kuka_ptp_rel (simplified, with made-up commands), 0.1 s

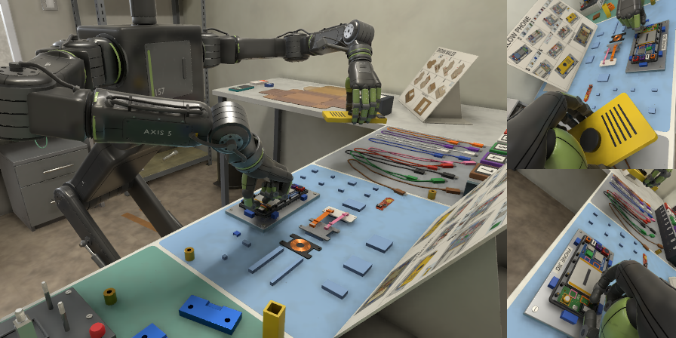R joints 88 52 -98 98 112 -51 -40, 472 -154 29, -3 0 -100, 23 97 0, 3, tips 17 34 106, 19 60 108, 7 45 63, -10 42 56, -22 42 51. L joints 89 56 -78 89 106 -68 -26, 525 230 145, -2 -1 -100, -53 85 0, 67, tips 15 -7 124, 21 -90 125, 4 -90 125, -12 -90 121, -27 -85 109. Torso joints 327. Base. Camera 784 -699 388, -48 78 -40, 85 52 1

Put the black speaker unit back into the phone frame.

R: PTP_REL {A1 0.13, A2 0.18, A3 0.10, A4 0.26, A5 -0.03, A6 -0.15, A7 0.18}
R: SET_middle({middle_x 0.0, middle_y -1.3, middle_z 0.4})
R: SET_little({little_x 0.9, little_y -1.3, little_z 0.2})
L: GRIP(52.3)
